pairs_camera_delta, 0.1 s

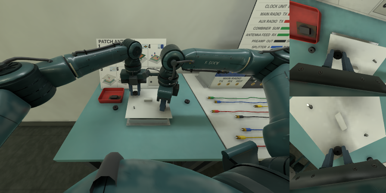R 80 40 425, 1 74 67, 28 -64 71, 26. L -48 -20 495, 0 74 67, 100 -1 1, 25. Base. Head -16 42. Camera 1194, 0 -74 -67

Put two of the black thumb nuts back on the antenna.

R: position x=+0 y=+1 z=+0 rotation rx=+0.0 ry=+12.3 rz=+11.0 grip=-6 | L: position x=+0 y=+2 z=+2 rotation rx=+0.0 ry=+12.6 rz=+11.4 grip=-5 | base forward=+0 left=+0 turn_left=+0.0 | head pan=+0.1 tilt=+0.0
